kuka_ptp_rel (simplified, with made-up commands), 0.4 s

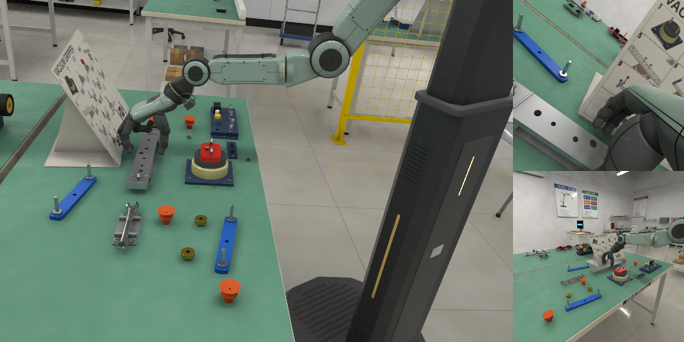R joints -55 23 59 5 -44 -8, 431 560 843, 2 4 -100, 49 87 4, 66, tips 19 14 149, 31 99 150, 8 99 150, -13 48 80. Torso joints 790. Base. Camera -645 1004 1432, 69 -54 -48, -56 -82 11

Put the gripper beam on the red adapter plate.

PTP_REL {A1 -0.11, A2 0.59, A3 -3.08, A4 0.12, A5 2.50, A6 -0.18}
GRIP(66.0)
